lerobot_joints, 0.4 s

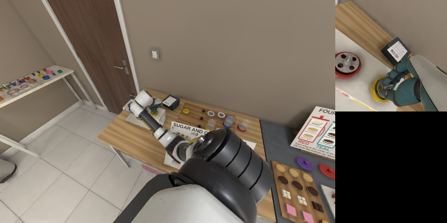R joints 21 15 90 -20 -95 62, 485 -420 176, 0 0 -100, 33 -94 0, 6, tips 16 36 125, 24 56 125, 7 57 126, -10 43 57, -21 41 52. Torso joints 455. Base. Head -49 47. Camera 44 -65 757, 45 -51 -73, -75 -66 0
{"j1.pos": 21.3, "j2.pos": 14.5, "j3.pos": 89.5, "j4.pos": -20.3, "j5.pos": -95.4, "j6.pos": 62.1, "grip.pos": 6, "thumb_x.pos": 15.7, "thumb_y.pos": 35.9, "thumb_z.pos": 124.8, "index_x.pos": 23.8, "index_y.pos": 56.4, "index_z.pos": 125.4, "middle_x.pos": 6.9, "middle_y.pos": 56.9, "middle_z.pos": 125.6, "ring_x.pos": -9.8, "ring_y.pos": 42.8, "ring_z.pos": 57.3, "little_x.pos": -21.4, "little_y.pos": 41.0, "little_z.pos": 52.1, "t1.pos": 454.9, "forward.pos": 0.0, "left.pos": 0.0, "turn_left.pos": 0.0, "pan.pos": -48.9, "tilt.pos": 46.8}

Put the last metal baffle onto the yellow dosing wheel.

{"j1.pos": 21.1, "j2.pos": 14.5, "j3.pos": 89.2, "j4.pos": -20.3, "j5.pos": -94.9, "j6.pos": 62.3, "grip.pos": 18, "thumb_x.pos": 15.7, "thumb_y.pos": 29.1, "thumb_z.pos": 125.0, "index_x.pos": 24.1, "index_y.pos": 63.6, "index_z.pos": 125.3, "middle_x.pos": 6.8, "middle_y.pos": 64.1, "middle_z.pos": 125.7, "ring_x.pos": -9.8, "ring_y.pos": 42.4, "ring_z.pos": 58.2, "little_x.pos": -21.2, "little_y.pos": 40.4, "little_z.pos": 53.6, "t1.pos": 454.9, "forward.pos": 0.1, "left.pos": 0.0, "turn_left.pos": 0.0, "pan.pos": -48.9, "tilt.pos": 46.8}
